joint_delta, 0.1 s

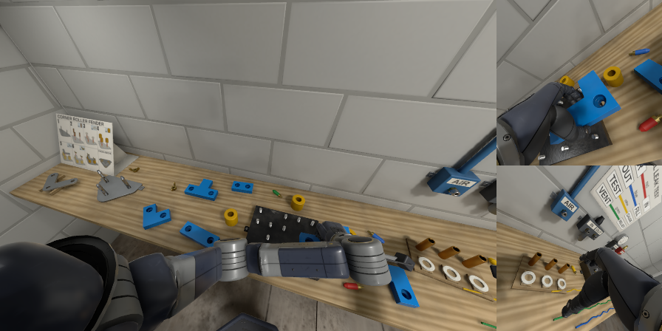R joints 105 42 -66 106 31 -63 7, 410 -565 202, 23 -25 -94, 82 -46 33, 96, tips 15 -12 123, 21 106 124, 4 106 125, -13 107 122, -28 104 102. L joints -33 44 -45 82 -6 -106 73, 399 -158 138, 0 0 -100, -100 -9 0, 47, tips 15 -15 124, 23 -78 125, 6 -78 125, -10 -43 56, -22 -41 51. Torso joints 667. Base. Head 17 42. Camera 111 26 685, 72 21 -67, 29 -96 0

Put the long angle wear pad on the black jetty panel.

R502500500501502500498500t500500500i500500500m500500500r500500500 L499501500502499498501485t502476495i499512498m500512497r500500500l501500500 B501543499
